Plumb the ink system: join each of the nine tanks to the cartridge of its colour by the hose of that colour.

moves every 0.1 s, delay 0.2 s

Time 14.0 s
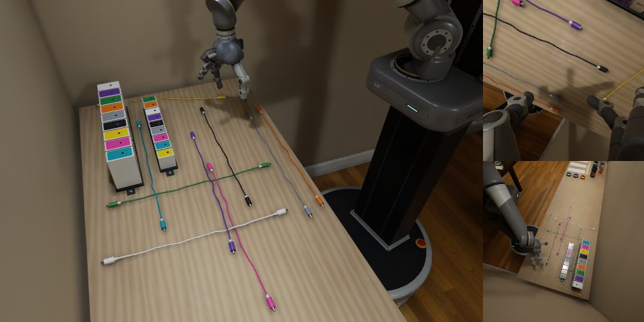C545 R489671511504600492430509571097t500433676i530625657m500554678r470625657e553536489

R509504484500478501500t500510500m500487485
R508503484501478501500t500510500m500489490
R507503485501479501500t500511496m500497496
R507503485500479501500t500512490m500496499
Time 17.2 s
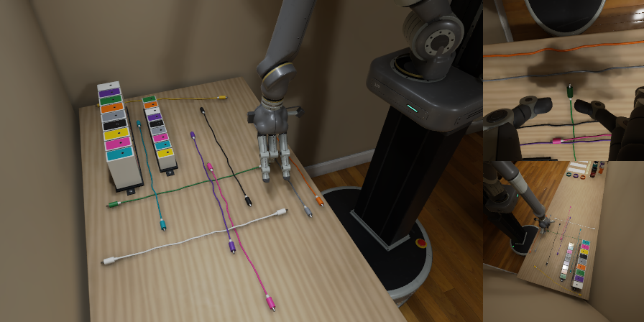C545 R517692454494600498521500402036t500469658i530624657m500528660r470625657e556532475

R502507496
R501504497
R501501499
hold
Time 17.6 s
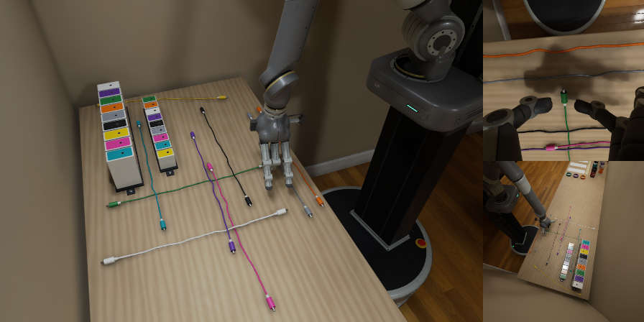C545 R518696452493600498522500402036t500469658i530624657m500528660r470625657e553534471

hold
R500490500
R499479500
R499469501
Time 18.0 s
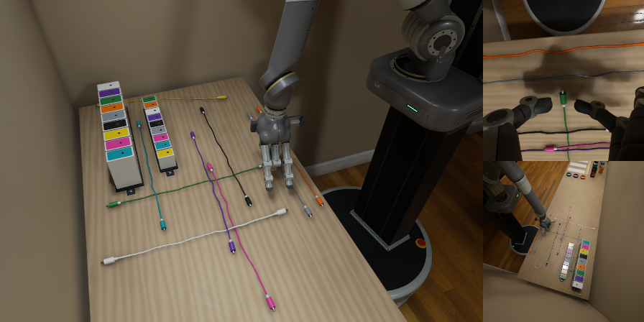C545 R519696451493600498522500402036t500469658i530624657m500528660r470625657e553534470

R499463500500501500500
R499461499500506499500
R499465500500513498500
R499477500500522498500
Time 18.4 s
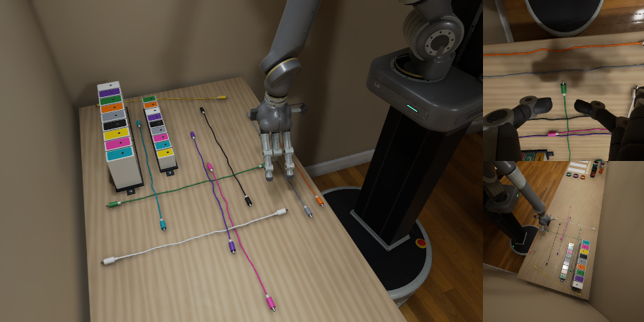C545 R518683451493600498522500402036t500469658i530624657m500528660r470625657e562527476

R499488499500529498500
R499492499500532498500
R499493500501533498500
R500494500501533498500
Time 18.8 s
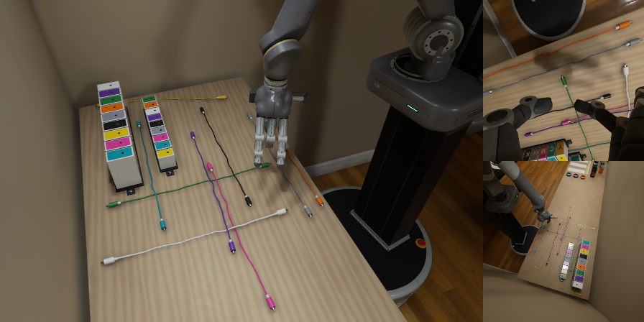C545 R518673451494600500497500400036t500469658i530624657m500528660r470625657e570521476

R499494499501532499500
R499494500501532500500
R500494500501532499500
R500494500501532499500
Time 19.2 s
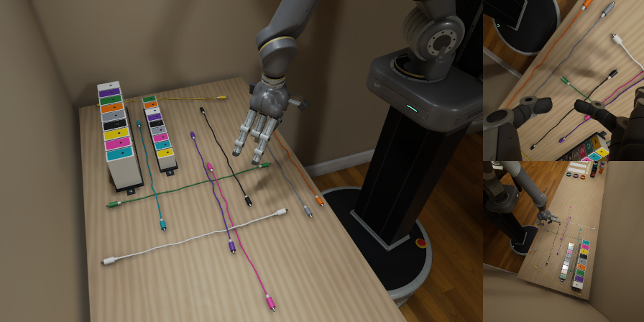C545 R518669451498600503443501418036t500469658i530624657m500528660r470625657e572520471

R499495500501532500500
R499495500501532501500
R499494500501532501500
R499494500501533500500
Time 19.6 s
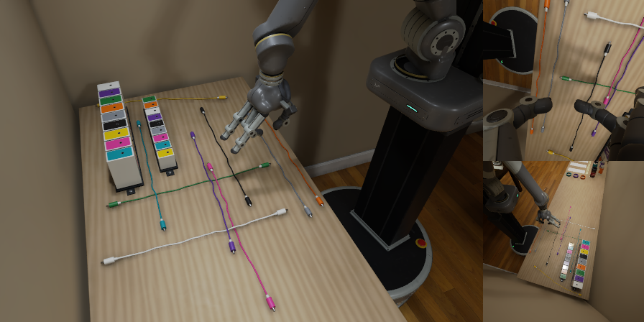C545 R518667451501600505410503456036t500469658i530624657m500528660r470625657e574519467

R499494500501533500500
R499495500501532501500
R498495500501532501500
R498499500501532501500
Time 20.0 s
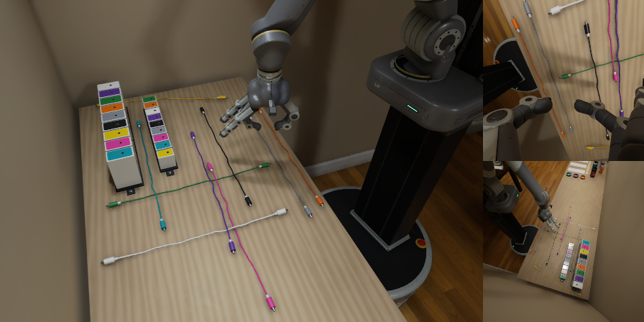C545 R517664451503600506400502505036t500469658i530624657m500528660r470625657e576519463

R498504500500532500500
R498506500500532500500e494504496
R499506500501532500500e494504495
R499507500501532500500
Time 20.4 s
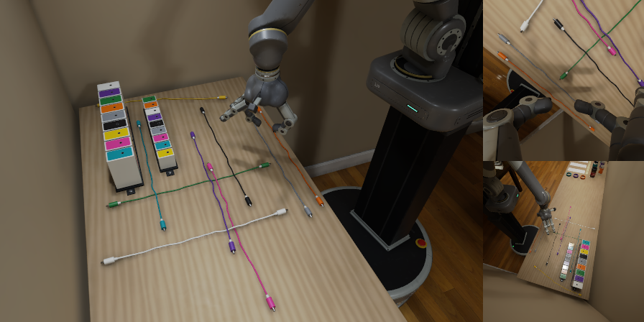C545 R517664451504600505415501553036t500469658i530624657m500528660r470625657e576519460

R499510499500531501500
R499518500500526501500
R500529501500518500500
R498540500500509500500
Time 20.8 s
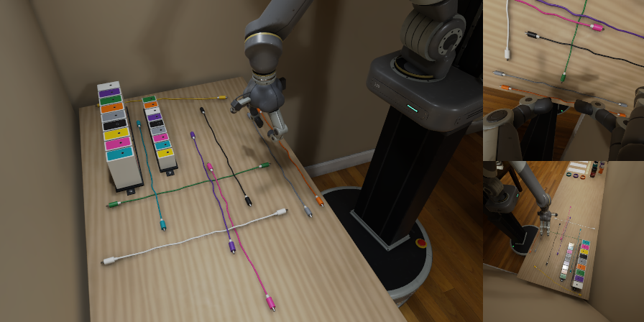C545 R516667451506600503451500587036t500469658i530624657m500528660r470625657e573521457

R498547500
R499543500500500501500
R500534500
R500523500
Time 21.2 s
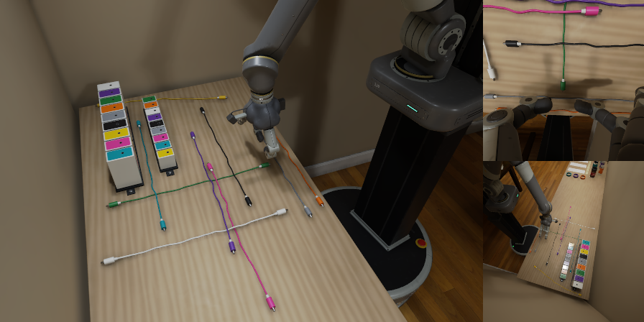C545 R515684451507600502467500594036t500469658i530624657m500528660r470625657e561530453

R500515500
R500507501
R500502500
hold
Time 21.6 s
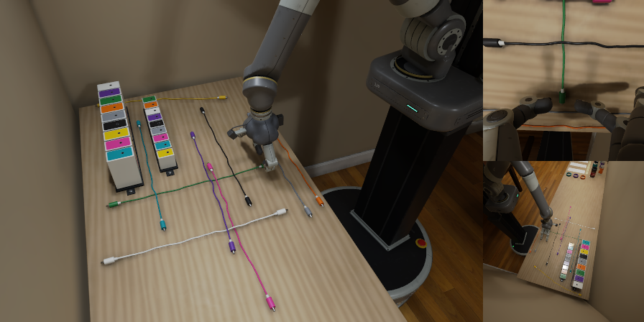C545 R515696451507600502467500594036t500469658i530624657m500528660r470625657e554538451

hold
R500507500500494500500
R501515500500489500500
R501516500500490500500
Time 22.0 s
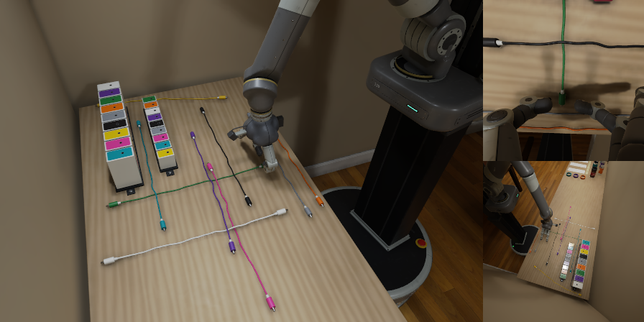C545 R515696451506600502466500594036t500469658i530624657m500528660r470625657e554538451

R500513500500494500500
R500510500
R500508500
hold
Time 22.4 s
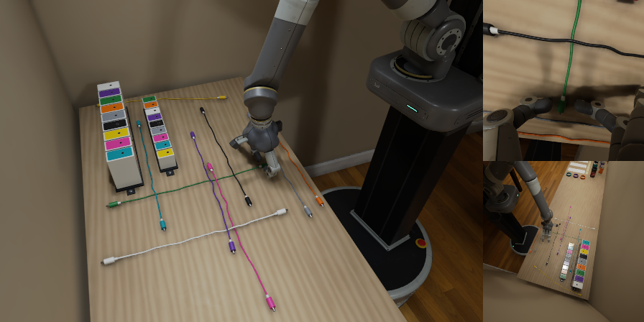C545 R515703451506600503454500589036t500469658i530624657m500528660r470625657e550542451

hold
Rt500501501i500499501m500498501r500499501
Rt500503499i500494505m500494499r500495504
Rt500506498i500493506m500490497r500493506
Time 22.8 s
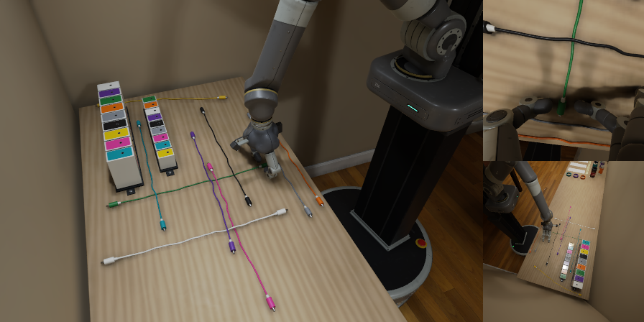C545 R515703451506600503454500589035t500469657i530625657m500528658r470625657e549543451

Rt500506499i500493506m500492498r500493506
Rt500506499i500493506m500493498r500492506
R500502499t500512497i500493506m500485494r500492506
R500500499t500519492i500493506m500475485r500492506
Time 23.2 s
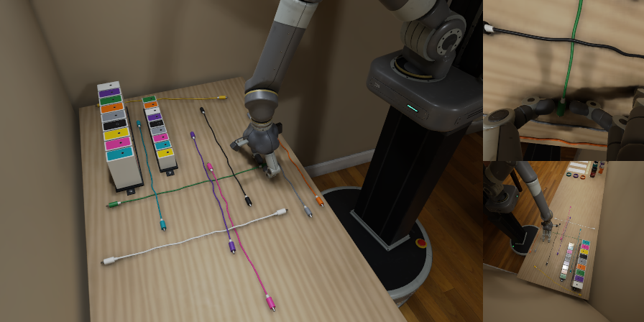C545 R515704451505600503454499589022t500474655i530623658m500519656r470620661e549543451

R500500499t500520491i500492506m500475485r500492506
Rt500518492i500492506m500476486r500492506
Rt500518491i500492506m500474483r500492505
Rt500519490i500492506m500471480r500492505
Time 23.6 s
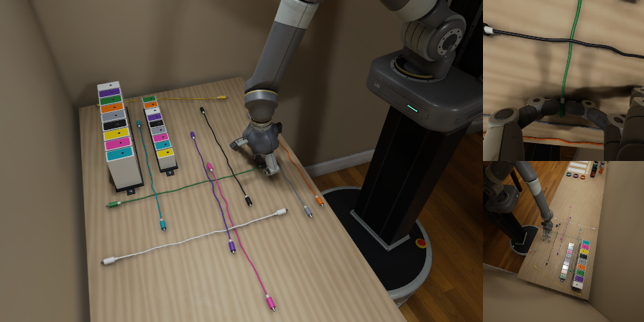C545 R515703451505600504454498589007t500483654i530620661m500513656r470616665e550543449

Rt500520489m500470478r500492505
Ri500492506r500492505
hold
Ri500492506m500469476r500492505
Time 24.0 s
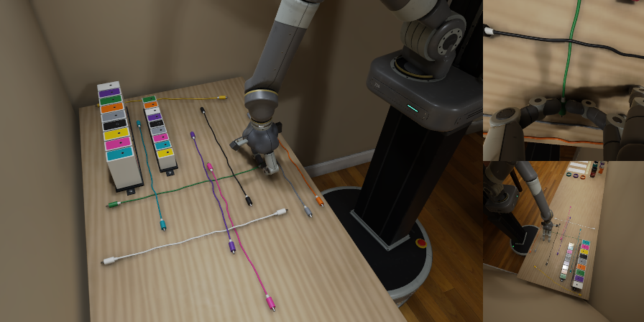C545 R515703451505600505454498589006t500484656i530618663m500513658r470613666e550543449

R501504499
hold
hold
R501503498i500492506r500492505
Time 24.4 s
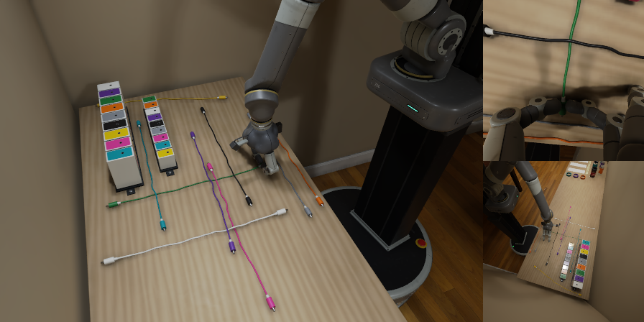C545 R515703451505600505454498589005t500484656i530617664m500513658r470612667e550543449

R501498498
R501491499
R501480499i500492506m500468475r500492505
R501473500r500492505
R501480500
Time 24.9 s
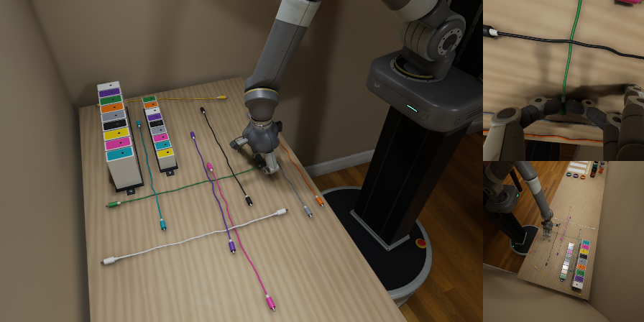C545 R515701451505600504454498589005t500485656i530612668m500513658r470606671e551541449

hold
hold
Rt500519489i500502499m500468474r500500499
hold
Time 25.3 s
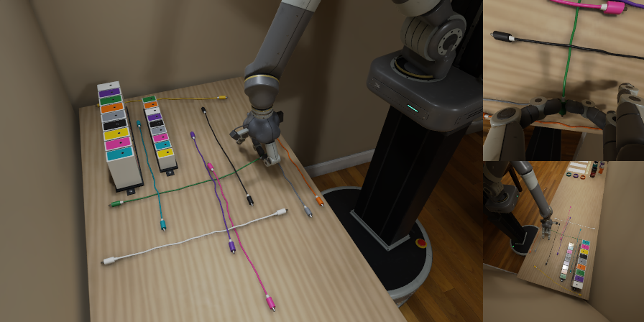C545 R515693451506600503454500589005t500484656i530606671m500513658r470599675e556536452

Rr500499500
Rr500497501
hold
hold
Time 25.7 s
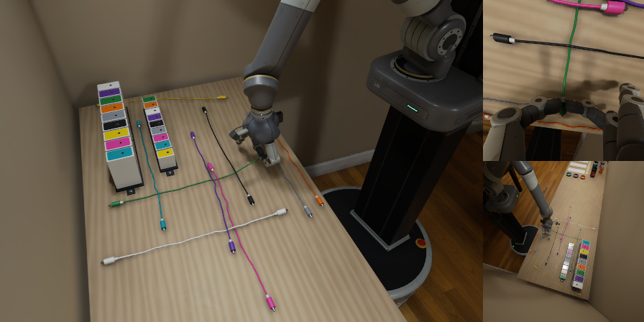C545 R515693451506600503454500589005t500485657i530607671m500513659r470598675e555536452

hold
R491503497
R482508494
R485515495
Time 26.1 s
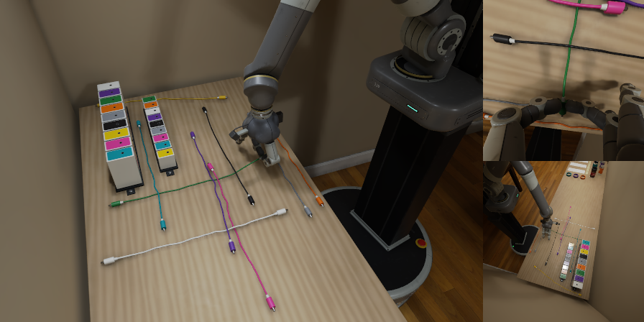C545 R515693451506600503454500589005t500485657i530608670m500513659r470595676e555536452

R492519497t500518489m500468473
R498517499e489513501
R499513500e492509502
R500510501t500519487m500470478e494506503
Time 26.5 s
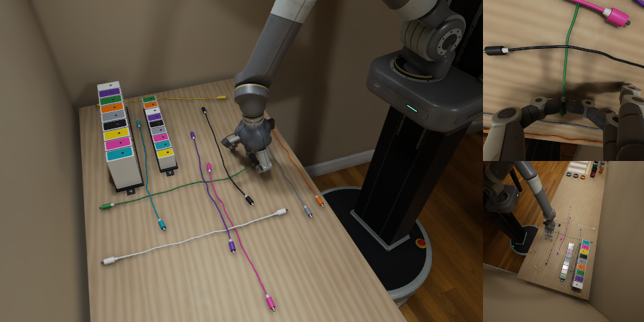C545 R510699449507600503454500589005t500485657i530608670m500513659r470595676e550542450

Re494504508
hold
R500506502
hold
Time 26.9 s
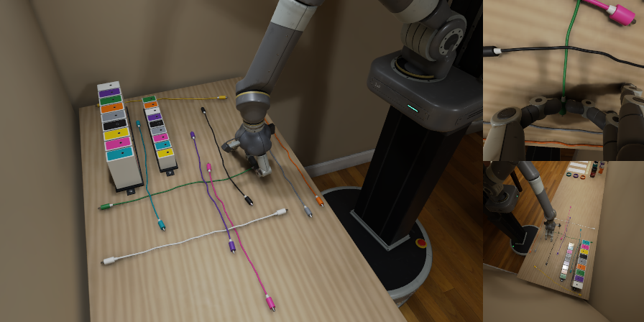C545 R509701448505600506455496589005t500485657i530609670m500513659r470597675e550544446

Rm500471478
R500506502t500509494m500484491r500499501
R500507502t500499500i500501500m500499500r500500501
Rt500498500m500501500r500499500
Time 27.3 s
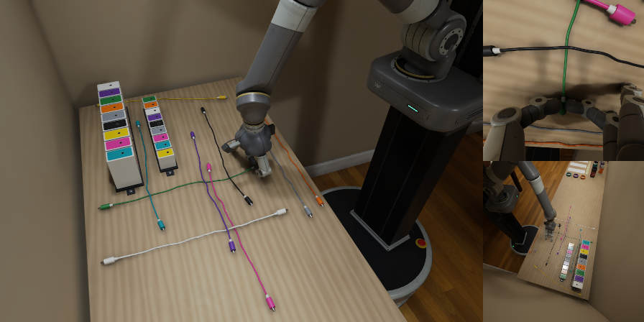C545 R509702448505600507455496589005t500485657i530609670m500513659r470597675e550544446

Rt500497500i500499500m500503500r500499500
Rt500496500i500499500m500504500r500498501
R500505502t500491500i500502498m500509500r500505498
Rt500488501i500510493m500512500r500514493
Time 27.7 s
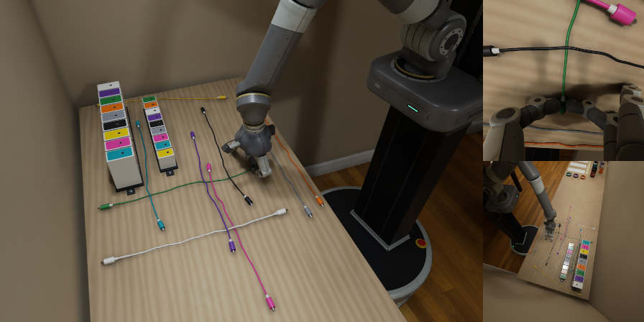C545 R509702448505600507455496589008t500483657i530610669m500514659r470599674e550545445

R500504502i500519485m500510501r500523485
R500500502i500514488r500520485
R500494501i500509491r500513489
R501488500i500506494r500504496
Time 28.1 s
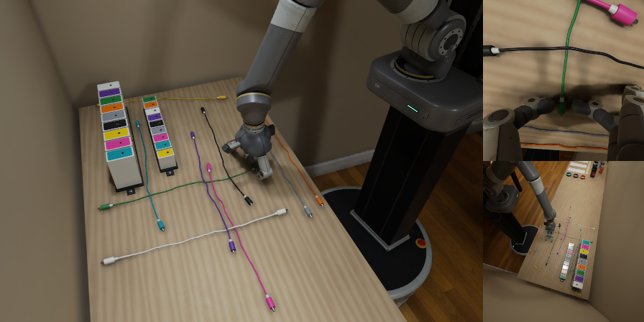C545 R509703448504600506454497589030t500472658i530617664m500526659r470613666e549545447

R501485500i500503497m500501500
R500487500
R500491500
R500495500i500503497
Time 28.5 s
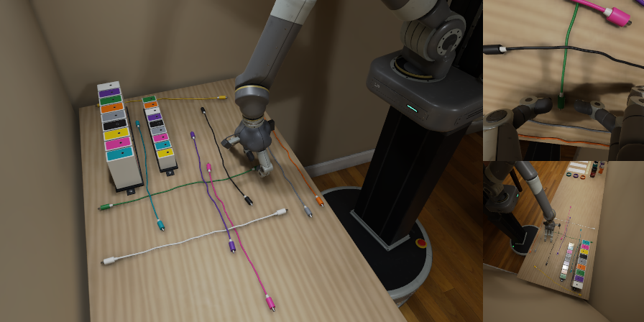C545 R509698449506600503454500589035t500469658i530621660m500528660r470624657e551542450

Ri500503497
Ri500503497
Ri500503497
Rt500501500i500506494m500499500
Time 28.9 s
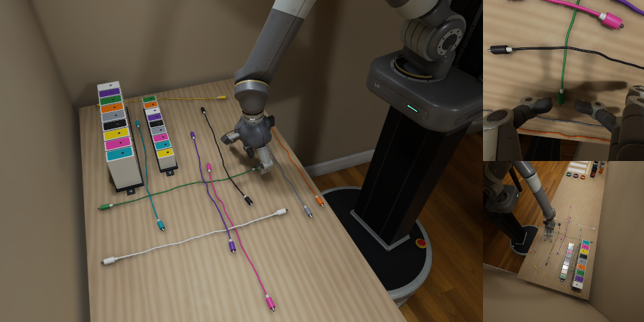C545 R509696449506600503454500589036t500469658i530618663m500528660r470624657e552540451

R501505500t500505500m500495500
R502513500500499500500
R502516499t500504500m500495500
R502514499t500503500m500495500
R501510500t500503500m500495500
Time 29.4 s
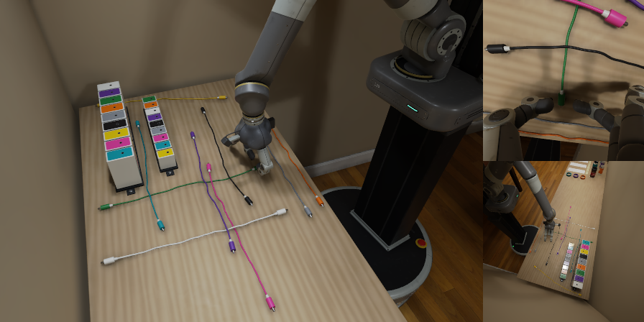C545 R510698449506600503453500588029t500473658i530619662m500525660r470624657e551541450

R500507501t500503500m500495500
R500504500t500504500m500495500
Rt500504500m500495500
Rt500504500m500495500
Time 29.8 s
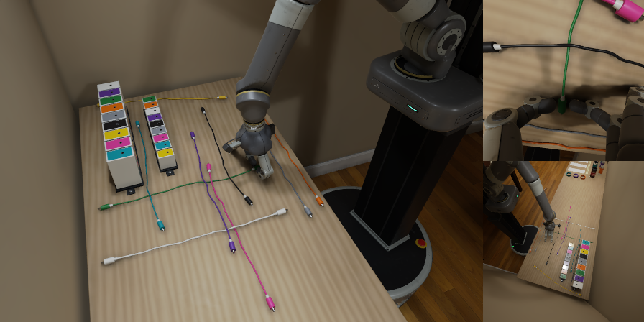C545 R510703448506600503453500588021t500475658i530620661m500520660r470624657e548545449

R500503501t500504500m500495500
Rt500504500m500495500
Rt500503498i500503497m500493496r500499501
Rt500511494i500501500m500481488r500496504
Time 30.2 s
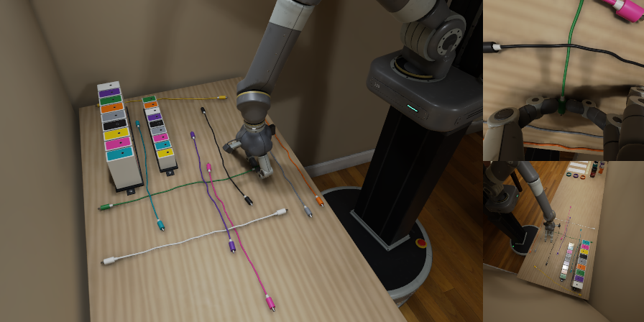C545 R510703448505600503453500588010t500480658i530621660m500514660r470624657e549545449

Rt500518488i500497503m500471478r500493506
R500499501t500520487i500492506m500469476r500492506
R500493501t500521488i500492506m500469477r500492506
R501483500t500521488i500492506m500469477r500492506
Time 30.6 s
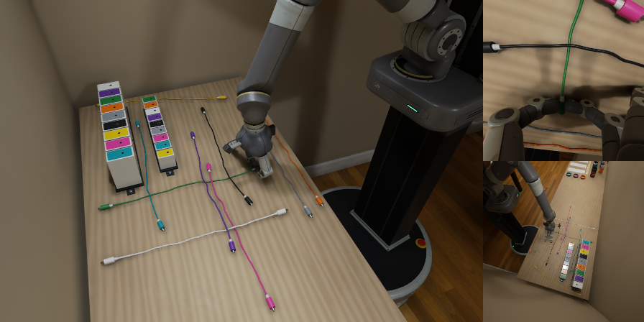C545 R510703448505600504453499588006t500482656i530622660m500511659r470621660e548545449

R501473499i500492506r500492505
R500476500i500492505m500468476r500492505
R500489500i500492505r500492505
Rt500520487i500492505r500492505
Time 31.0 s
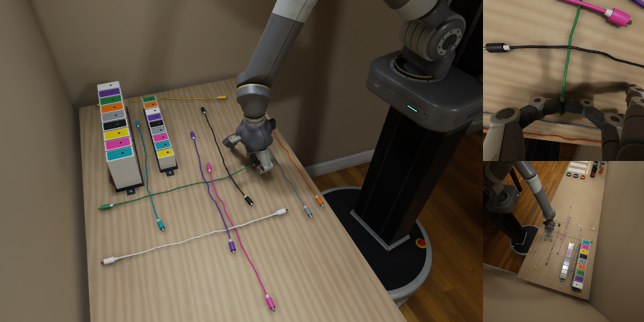C545 R510696448506600503453500588005t500483657i530613667m500511659r470611668e552540450

Ri500492504r500492505
Ri500494503r500492504
hold
R500500500i500495502
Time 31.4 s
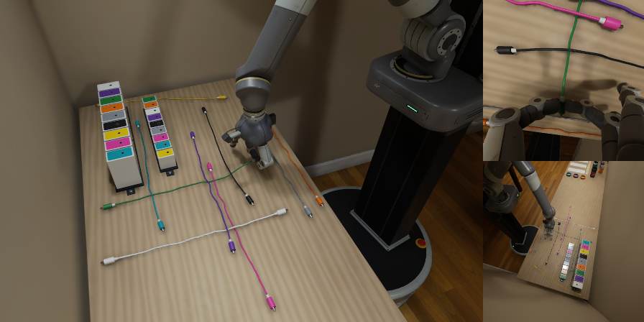C545 R510693448506600503453500588005t500483657i530602673m500511659r470601673e554538451

R500496500
R500480501
R500463503
R501454507499502502500
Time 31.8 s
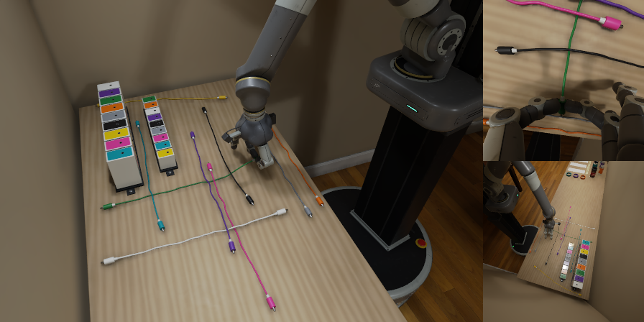C545 R510693448506600503453500588005t500483657i530596676m500511659r470596676e554538451

R501451512498504504500
R501451518497506505500
R501451522497507506500
R501453525497508507500
